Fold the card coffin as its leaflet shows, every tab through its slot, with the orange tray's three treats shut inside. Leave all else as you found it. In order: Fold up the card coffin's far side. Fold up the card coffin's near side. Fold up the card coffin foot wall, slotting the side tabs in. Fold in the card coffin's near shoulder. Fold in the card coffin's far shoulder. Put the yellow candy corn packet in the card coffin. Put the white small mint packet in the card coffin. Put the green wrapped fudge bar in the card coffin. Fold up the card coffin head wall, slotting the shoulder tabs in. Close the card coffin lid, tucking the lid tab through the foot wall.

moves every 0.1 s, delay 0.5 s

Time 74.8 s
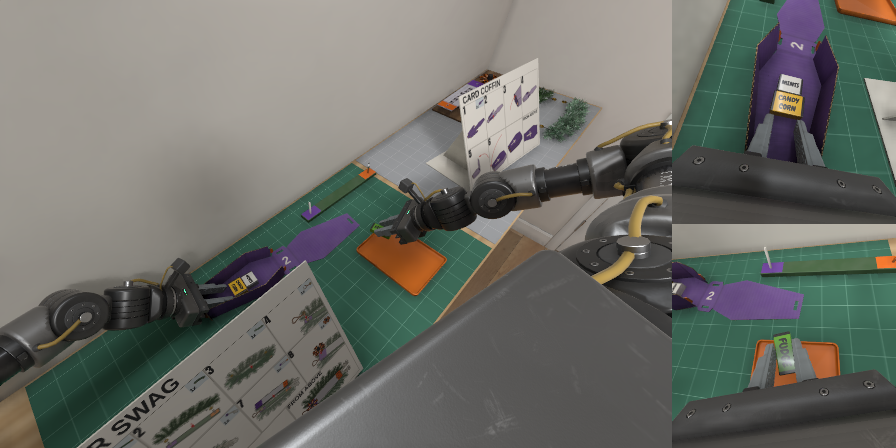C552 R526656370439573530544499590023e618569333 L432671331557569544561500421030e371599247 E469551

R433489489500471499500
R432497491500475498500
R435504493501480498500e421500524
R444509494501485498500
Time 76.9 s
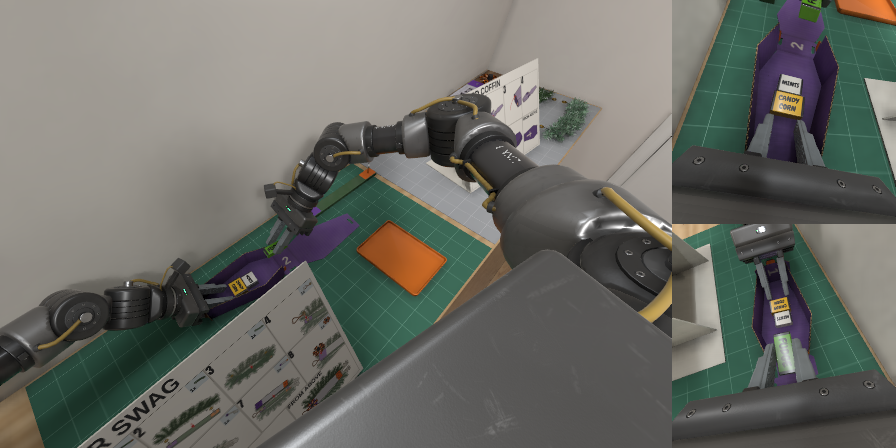C552 R460653352447574460439500580023e552575361 L432671331557569544561500421030e371599247 E469551

R494513497
R496509498500500500510
R498504500500500500508
hold
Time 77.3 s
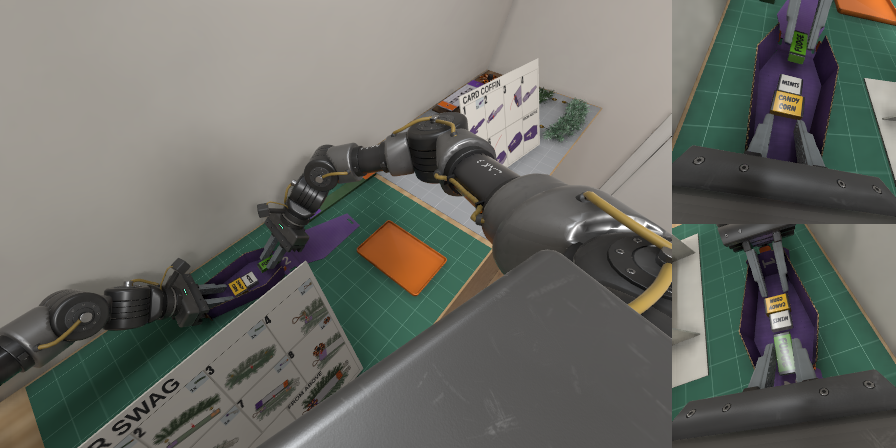C552 R454664348447574459439500579023e545582358 L432671331557569544561500421030e371599247 E469551

hold
R500501501
hold
hold
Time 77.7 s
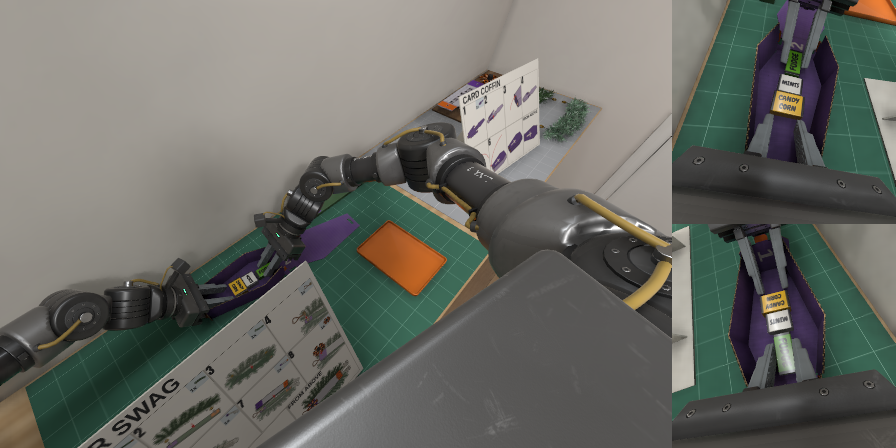C552 R452669347447574460439500580023e541586356 L432671331557569544561500421030e371599247 E469551

hold
R501497502
R503492504
R507483507
R512477510499500499500
R515476512501500497500
R515482513503500495540
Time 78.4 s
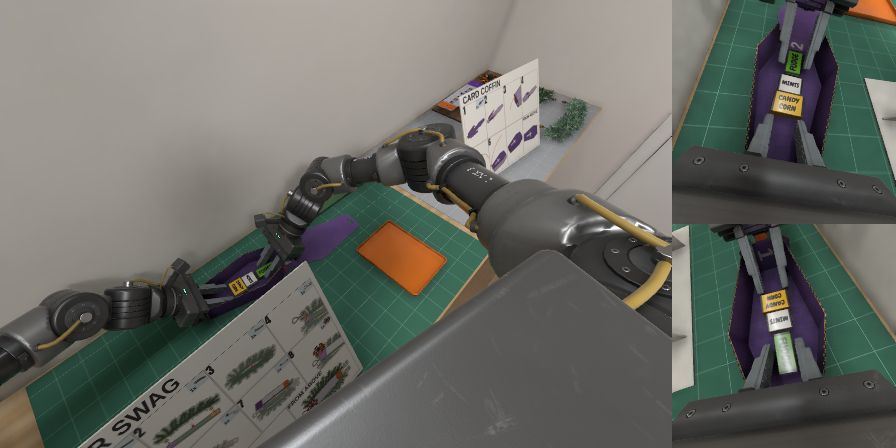C552 R452669347447574460439500580031e541586356 L432671331557569544561500421030e371599247 E469551

R513490512506500492540
R512498511507500490540
R509502508507499490540
R506503506505499492540
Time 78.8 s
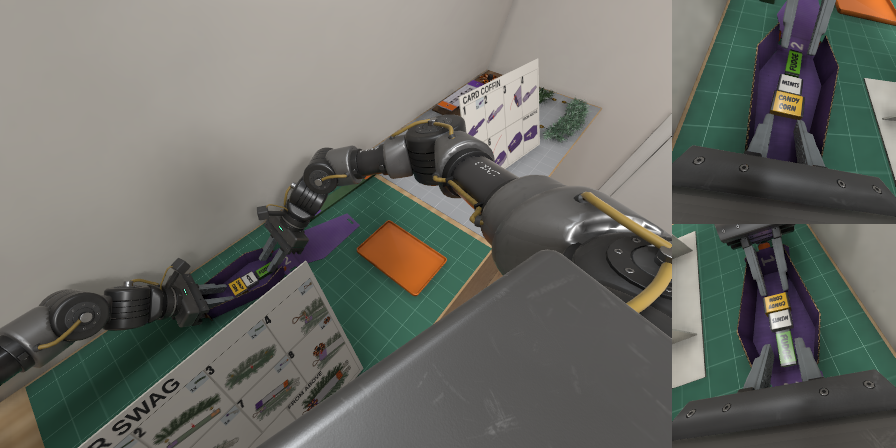C552 R455663349447574460439500580031e545582358 L433671331557569544561500421030e371599247 E469551

R503502504503500496540
R501501503501500499527
hold
R499501501500500500500
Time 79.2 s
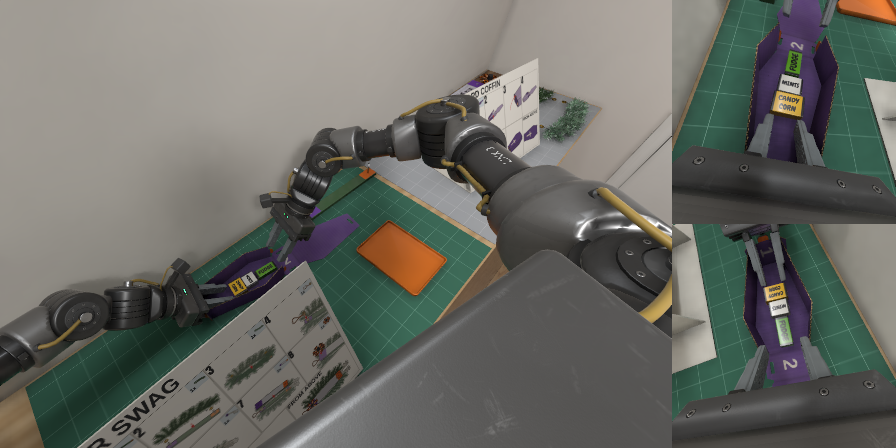C552 R461658353454582465440500580052e547575360 L432671331557569544561500421030e371599247 E469551

hold
hold
hold
R501506502503500495500
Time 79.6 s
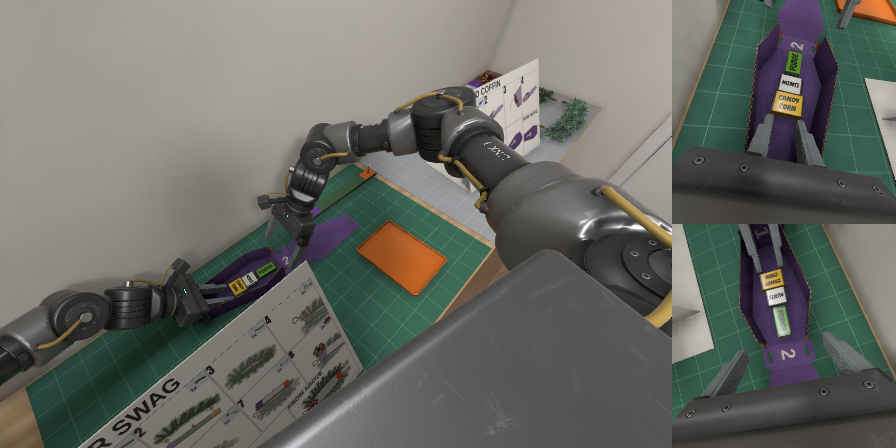C552 R463659355460587469439500579108e545572361 L433671331557569544561500421030e371599247 E469551

R502511503507500490500
R503515504510500486500
R504516504512500485500
R504516504513500484500
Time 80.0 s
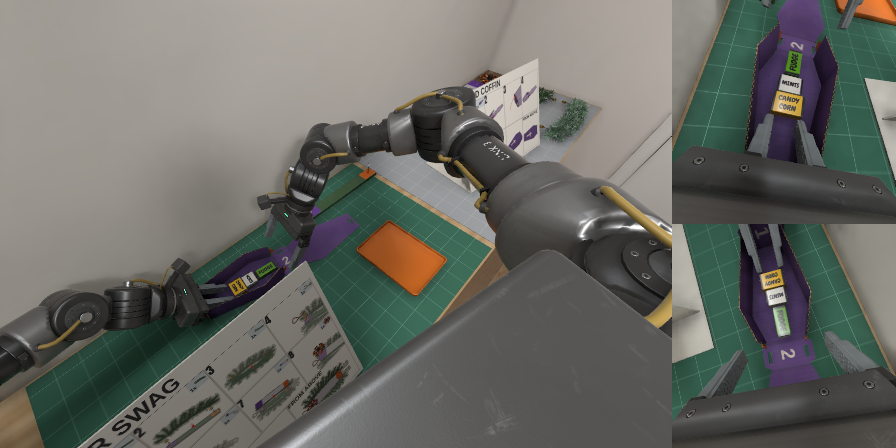C552 R463659355460587469439500579108e545572361 L433671331557569544561500421030e371599247 E469551

R504516505512500485500
R504515505511500486500
R504513504510500488500
R502510503506500492500
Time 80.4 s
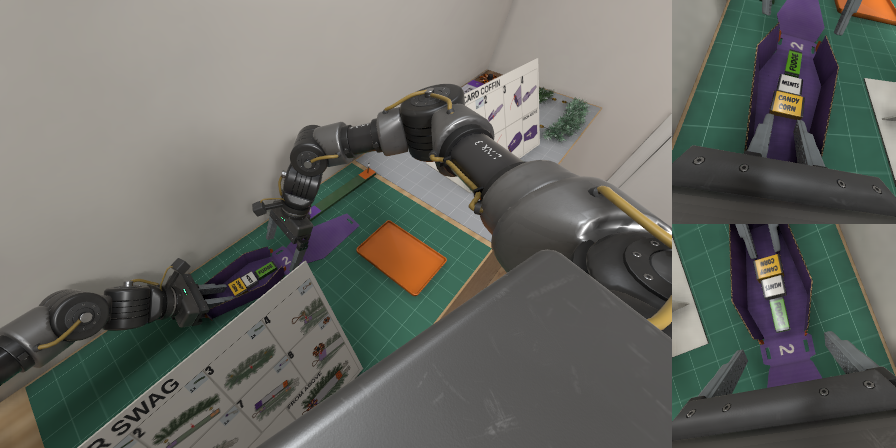C552 R464662356470593477439501580108e539571360 L432671331557569544561500421030e371599247 E469551

R501507502
R501506501
R500505500
R499505500
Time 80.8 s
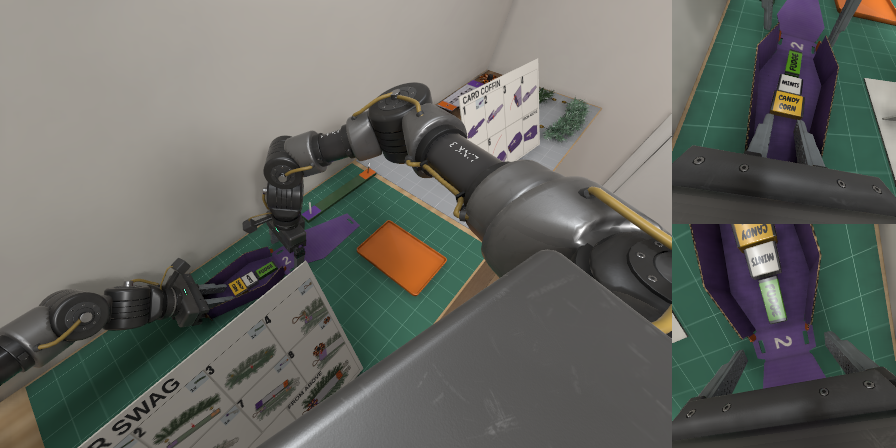C552 R466669357491599492439500580108e526570358 L432671331557569544561500421030e371599247 E469551

R499504501
hold
hold
hold
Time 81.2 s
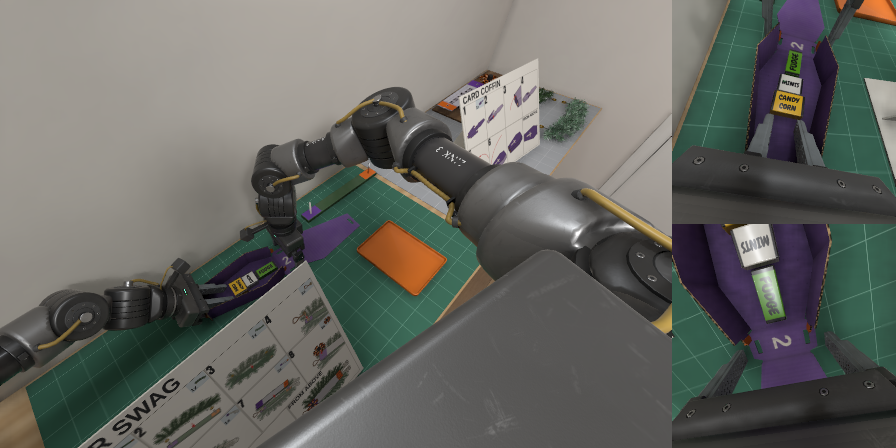C552 R467672358498600498440500580108e521571356 L433671331557569544561500421030e371599247 E469551

R499502501500500500478
hold
hold
hold
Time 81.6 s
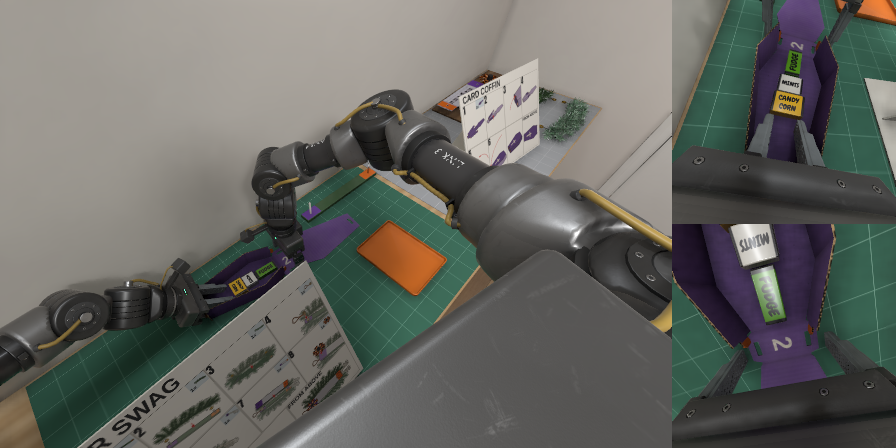C552 R467673358497600498440500580108e520572356 L432671331557569544561501421030e371599247 E469551

hold
hold
R500501501500500500493
R500499501500500500504
R500497501
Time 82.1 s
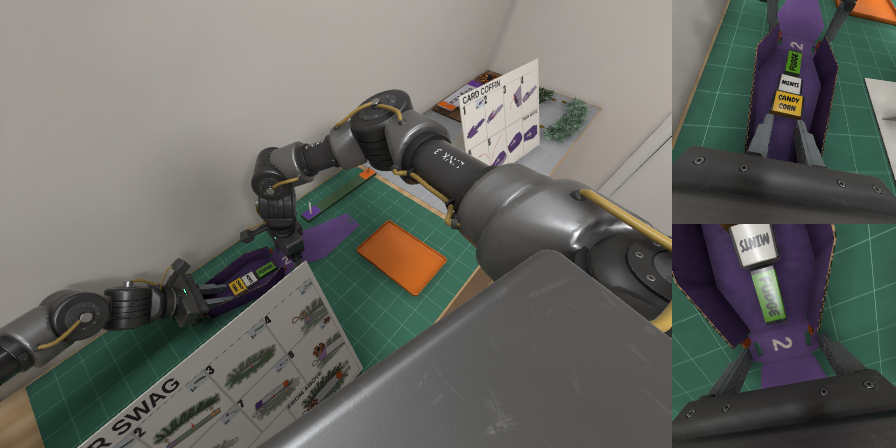C552 R467673358498600498440500580091e520572356 L432671331557569544561500421030e371599247 E469551

R499495500500500499500
R499493500
R498492500500500499500
R498492499500500499500
R497492499
R496492498501500499500
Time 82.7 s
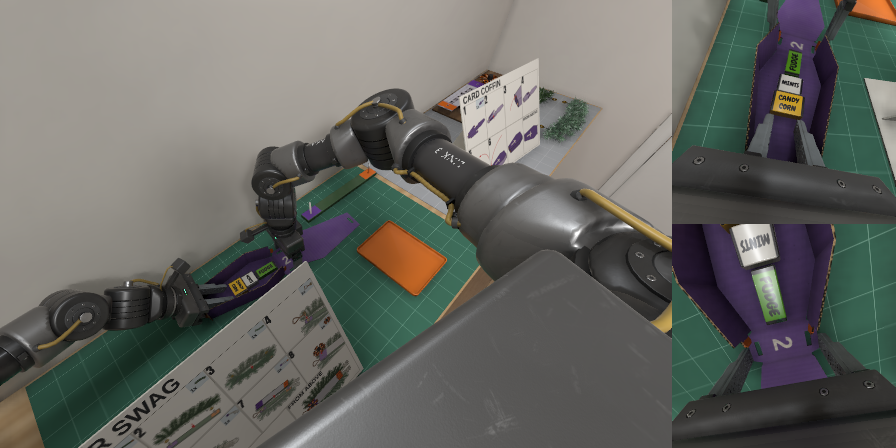C552 R467672358498600498439500580091e521572356 L433671331557569544561500421030e371599247 E469551

R495492497501500498500
R494492497502500497500
R493493496504500494500
R493495496506500492500
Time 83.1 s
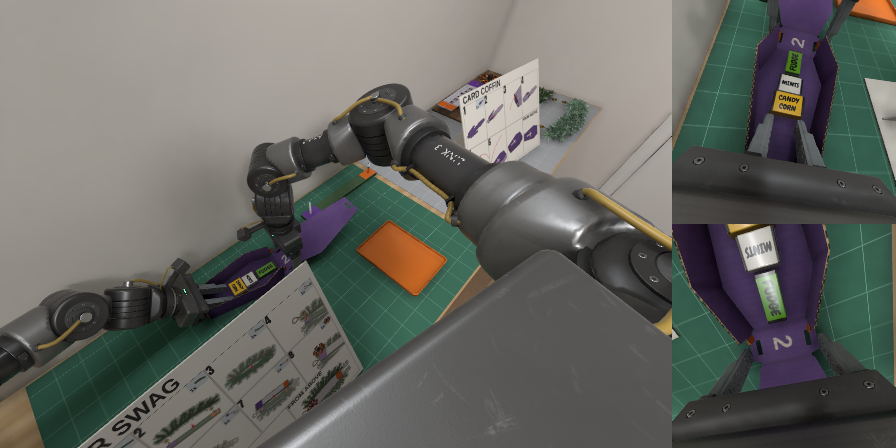C552 R466669357499600499439500580091e520570356 L432671331557569544561500421030e371599247 E469551

R493496496507500490500
R493498496508500489500
R493499496509500488500e459494475
R493499496510499487500e453494469
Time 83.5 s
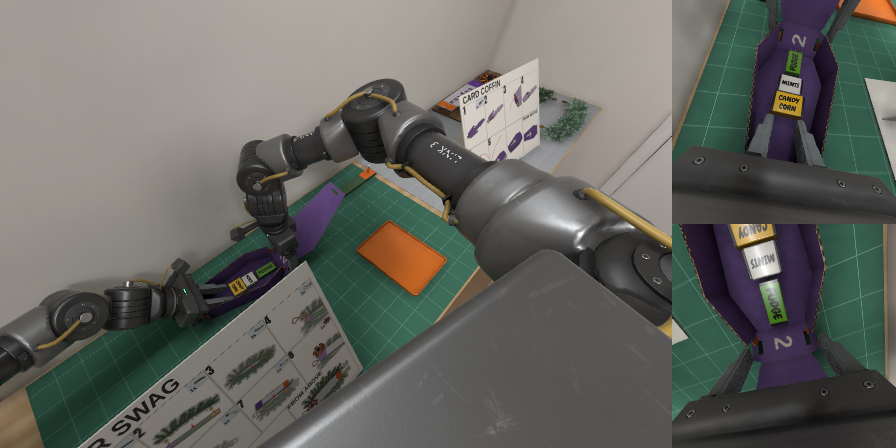C552 R464666356502600502440500580091e516568355 L432671331557569544561500421030e371599247 E469551

R493500496510499486500e452497463
R492501496509499488500e458502463
R492501496507499491500
R494501497504499495500
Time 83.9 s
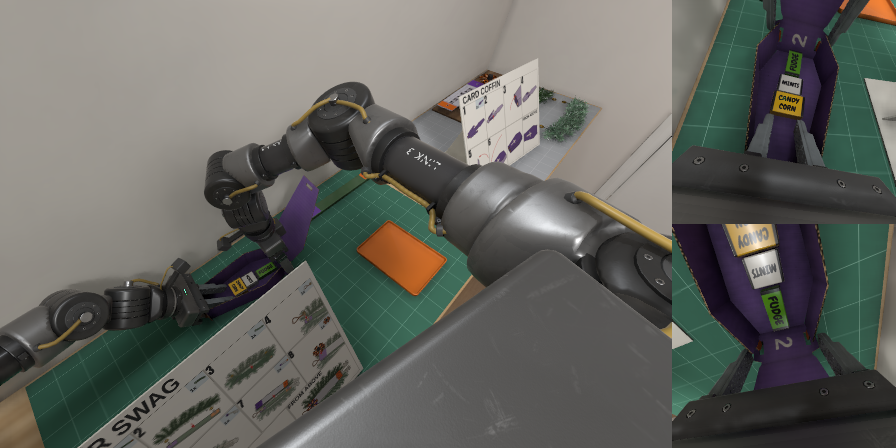C552 R462664354517598513440500580091e504566349 L432671331557569544561500421030e371599247 E469551

hold
hold
hold
hold
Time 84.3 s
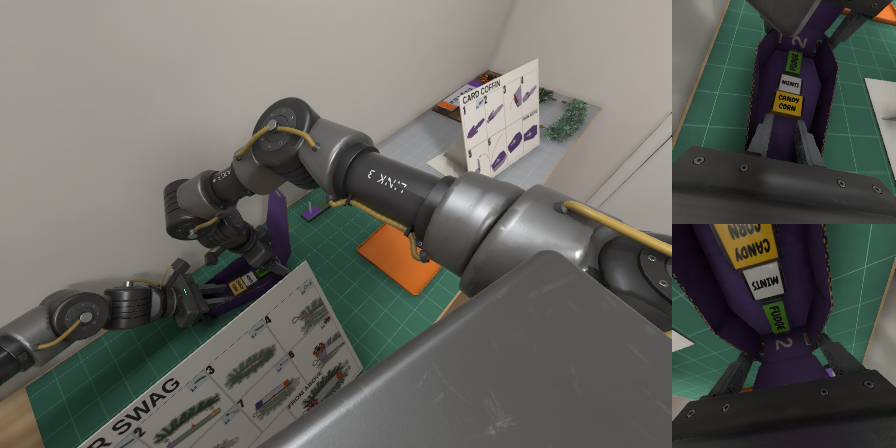C552 R460663352534591525440500580091e486565336 L433671331557569544561500421030e371599247 E469551

R497501500500499500519
hold
hold
R499501500
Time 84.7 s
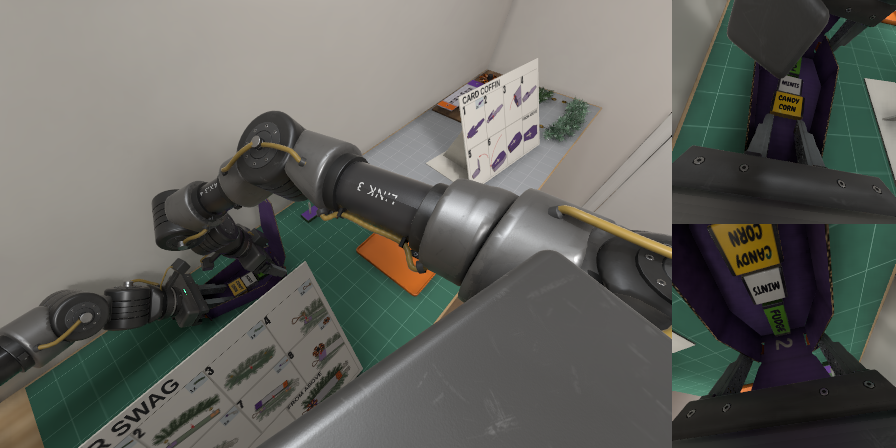C552 R459664352537589527440500580091e481566331 L432671331557569544561500421030e371599247 E469551

hold
hold
L499506499
L499500501
R499498501 L498493501499501501500
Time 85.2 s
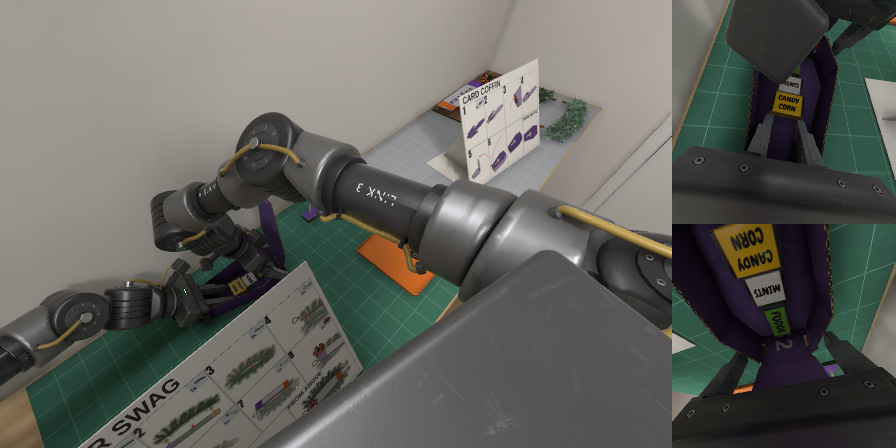C552 R459664352536589528439500580110e481566331 L432671331557569544561500421030e371599247 E469551

R498494500499500501500 L497486500
R497486498497500503500 L495480497
R496478495496500505500e508470512 L494476495
R494469494495500507500 L494475494
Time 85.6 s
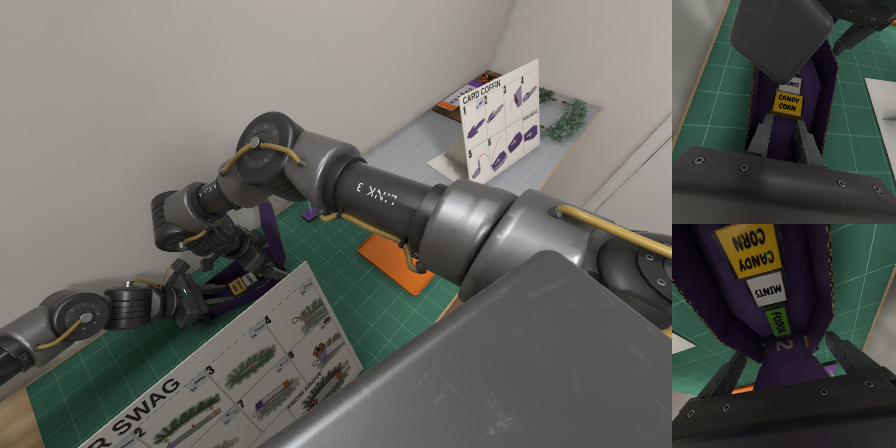C552 R459664351536589528439500579110e481566331 L432671331557569544561500421030e371599247 E469551

R492462493493501510500e519456520 L494477495
R489457492490501512500e525456522 L492483494500500500540
R489454491489500513500e530457522 L487488491500500500540
R490452491488500514500e536463523 L486493488502500497540
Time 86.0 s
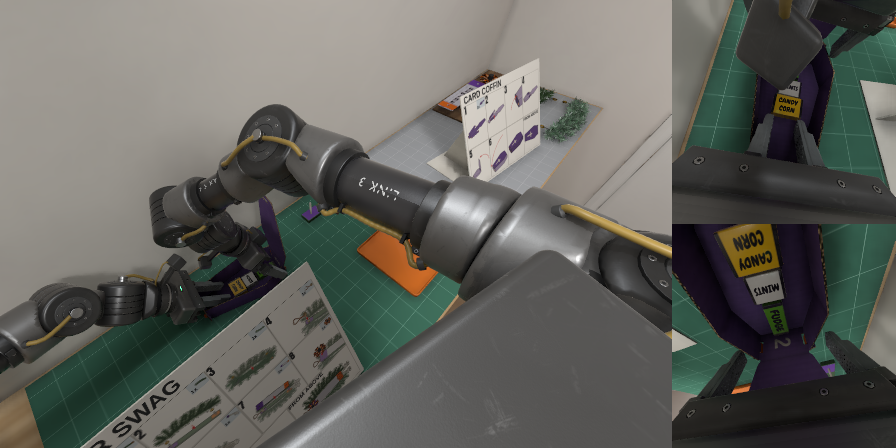C552 R458661351535590526439500579110e483564332 L432666330557570543561500420030e369595246 E469551

R491449493488500515500e541466523 L487496489506500492540
R494449496488500515500e545469522 L491500492507501491540
R498451499488500515500 L495501497504500494540
R503459503487500515500 L499503500502500498540
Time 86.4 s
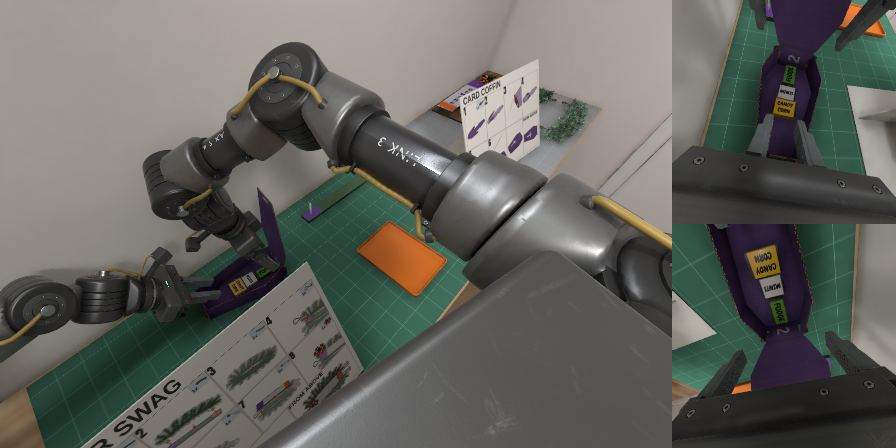C552 R455647348523596518440500580110e490547340 L429658329556570543561500421030e365591244 E469551

R509469507488500515500 L501510501501500499540
R514480511488500515500 L500518500501500498538
R516490513488500515500 L500523500502500498500
R518497514488500515500 L499525499502500498500
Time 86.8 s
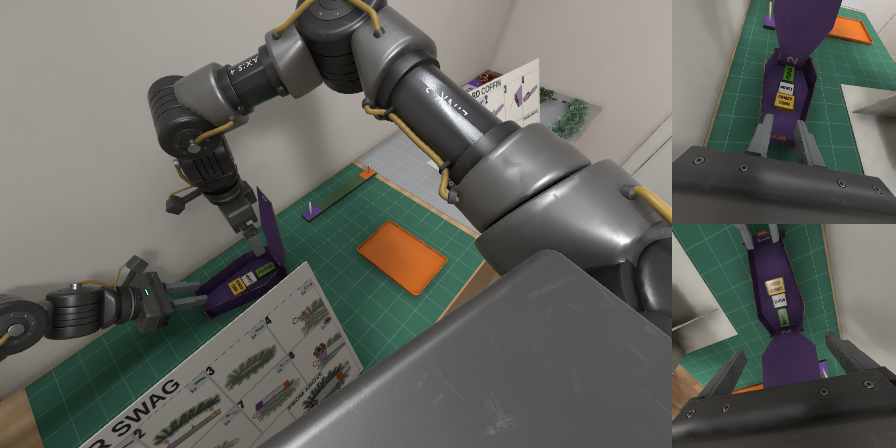C552 R451626346503600503439500579110e505532348 L423655324562563547560500420037e361591235 E469551

R519500514488500514500 L500522499501500498500
R520502516488500515500 L499515499501500499475
R521506517488501515500
R522510516489501514500 L500501500
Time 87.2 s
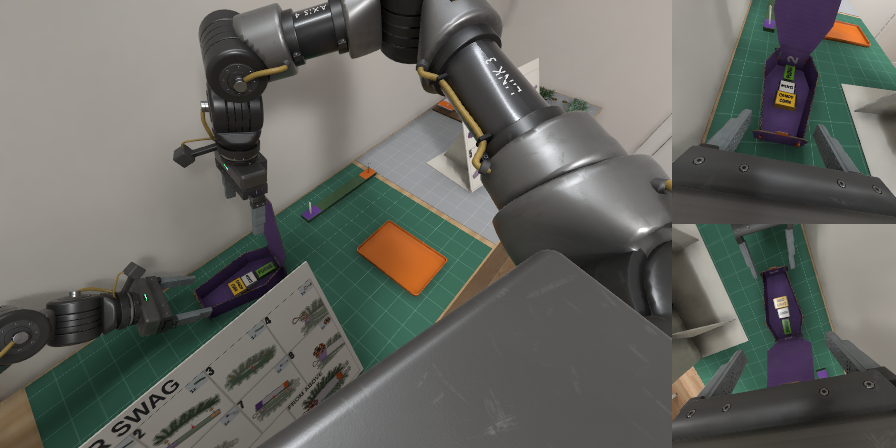C552 R454613348482597487439500579110e526528356 L423658324564560548560500420094e362594234 E469551

R521511515490500513500
R517510513491500511500
R512508510493500508500
R507505506496500505500 L500501500500500499496
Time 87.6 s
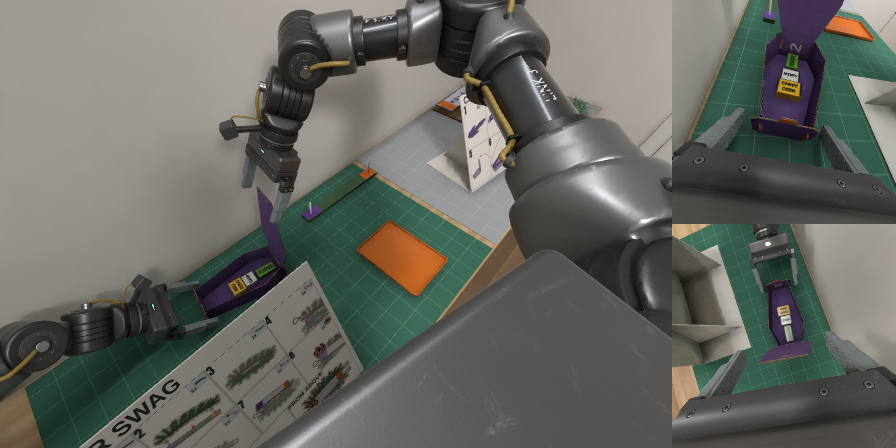C552 R461612354463588471439500579110e548537362 L423667324565557549560500420103e365599234 E469551

R503502502
R501501500
hold
R500501500500500500460
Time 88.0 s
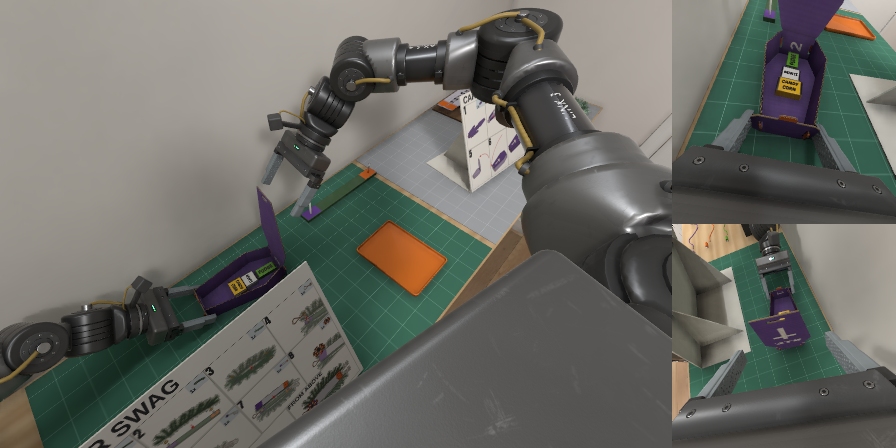C552 R470616360447575460440500580110e563547362 L423667324565557550560501420081e364599234 E469551

R500500500500500500460
R500500500500500500460
R500500500500500500460
R500500500500500500460
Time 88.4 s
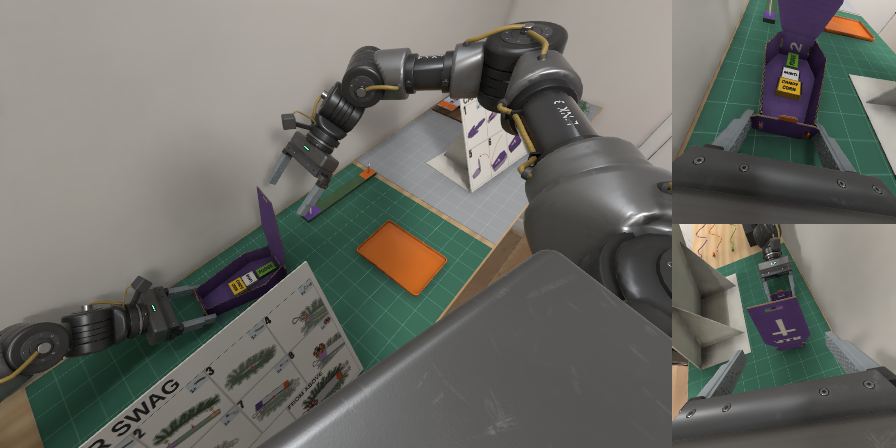C552 R472617361444571457439500580110e566550362 L423667324566557550560500420081e365600234 E469551

R500500500500500500460
R500500500500500500464
hold
hold
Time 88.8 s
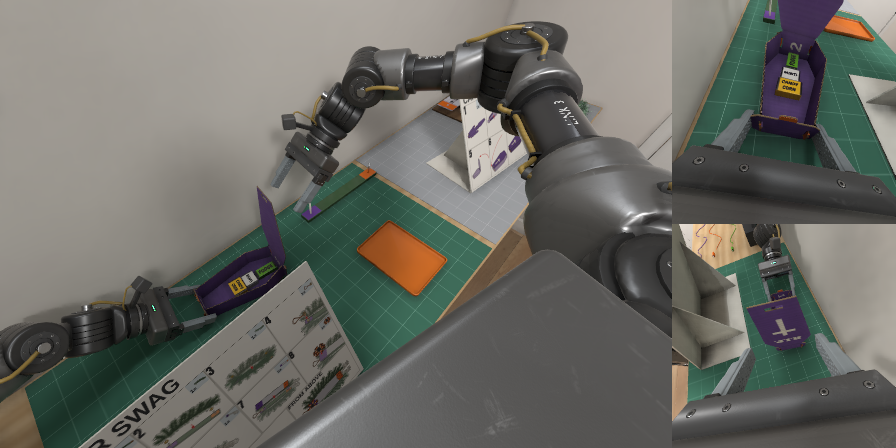C552 R472617361444571457439500580077e566550362 L423667324566557550560500420081e365600234 E469551

hold
hold
hold
hold
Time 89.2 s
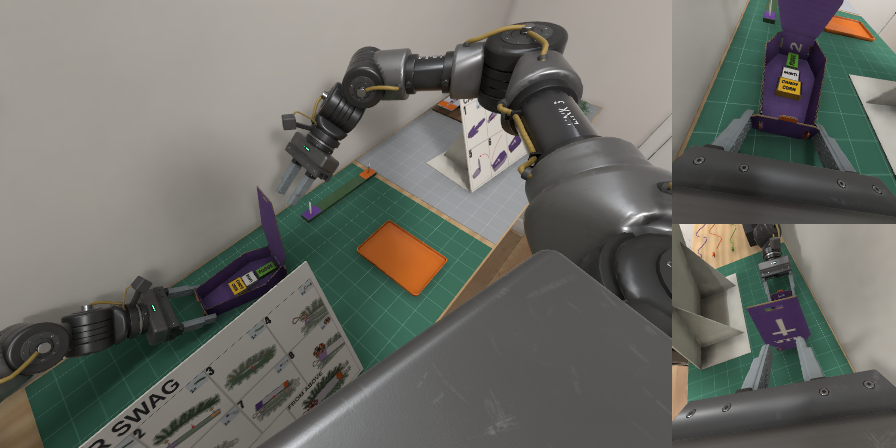C552 R472617361444571457439500580027e566550362 L423667324566557550560500420081e365600234 E469551

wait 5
R500499499
hold
hold
hold
R490499492
R480498484
R469497476
R463498473500501500500
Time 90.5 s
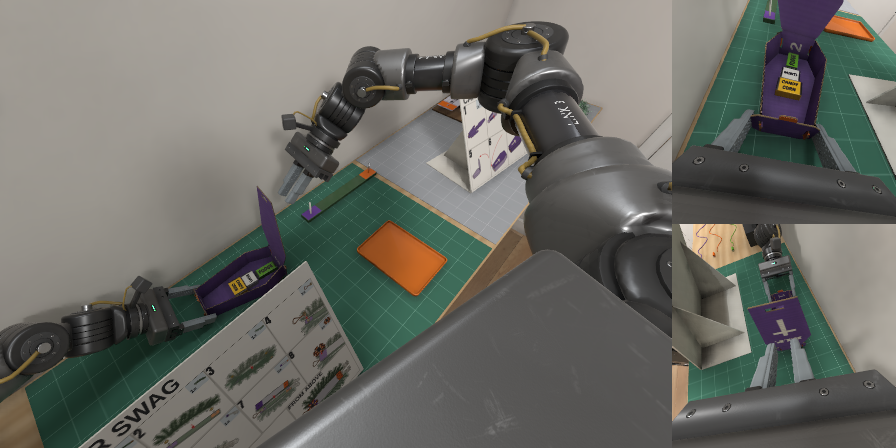C552 R472617361444571457439500580020e566550362 L423667324566557550560500420081e365600234 E469551

R461502470
R462506470
R463511472
R463516472 L500501500499500501500
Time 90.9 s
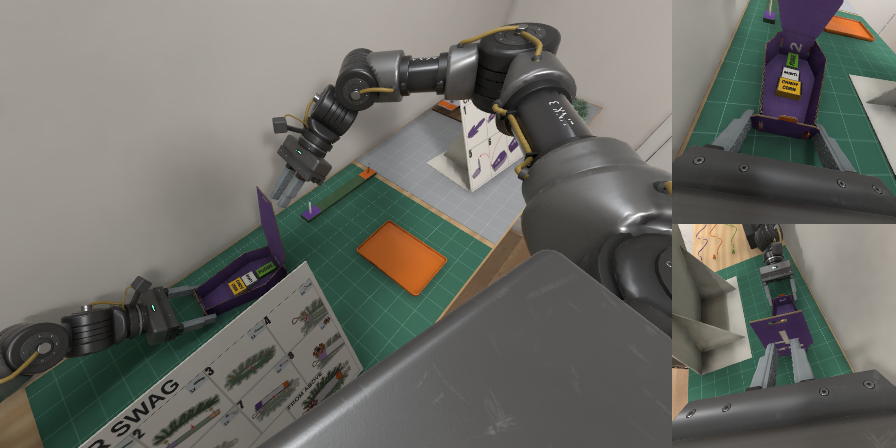C552 R467617357444571457439500580020e564550362 L423667324566557550560500420081e365600234 E469551

R465522474e465513497 L501501500497500503500
R468527476e467517495 L501501500496500505500
R471531478e468522494 L501501500497500504500
R474535480e471526492 L501501500498500502500
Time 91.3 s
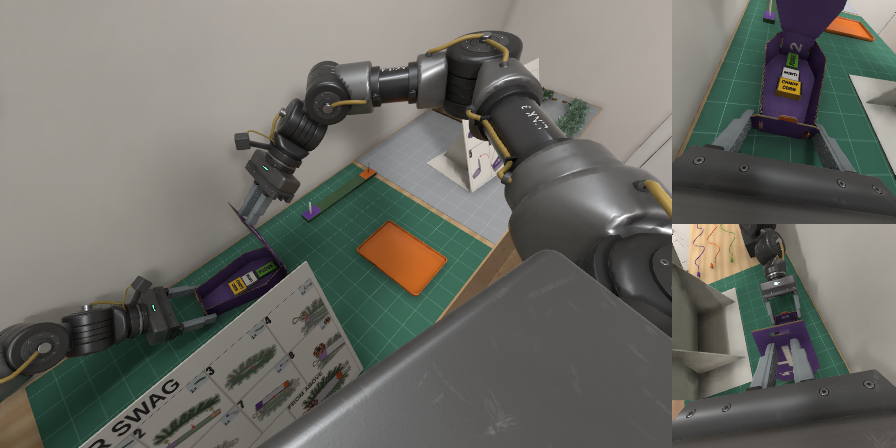C552 R451618345444571457440501580020e553553363 L423667324566557550560500420081e365600234 E469551

R478539483e473526491
R481541485
R485542488
R489540491
